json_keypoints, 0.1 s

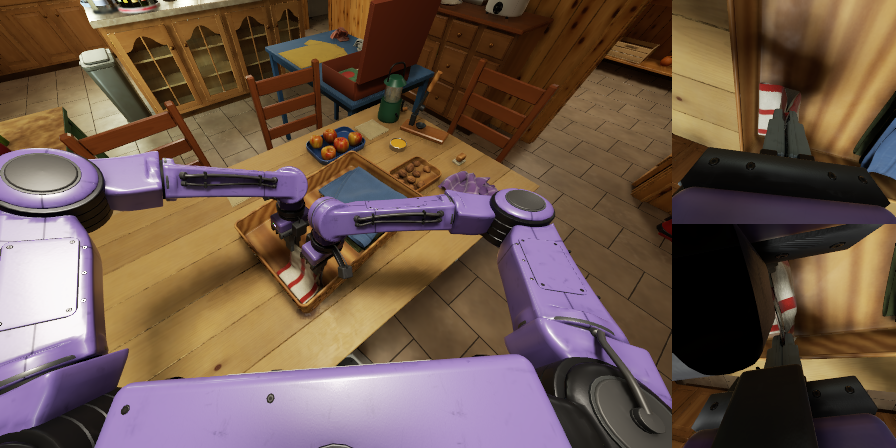R 371 31 121, -6 20 -98, 61 -77 -20, 5. L 448 100 121, -18 12 -98, 59 -78 -20, 7. Base. Camera 122 -5 688, 57 -4 -82, -6 -100 0
{"right": {"points": [379.1, 6.4, 238.7, 363.8, 40.0, 123.8, 378.8, 21.2, 119.0]}, "left": {"points": [469.5, 86.3, 238.3, 455.7, 89.5, 118.3, 439.6, 111.0, 123.9]}, "base": [0.0, 0.0, 0.000]}

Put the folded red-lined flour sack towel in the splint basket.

{"right": {"points": [394.1, -11.9, 217.6, 377.6, 22.4, 103.3, 391.5, 4.9, 98.3]}, "left": {"points": [484.1, 66.8, 217.3, 469.2, 73.4, 97.7, 454.7, 92.8, 103.2]}, "base": [-0.1, 0.0, 0.000]}
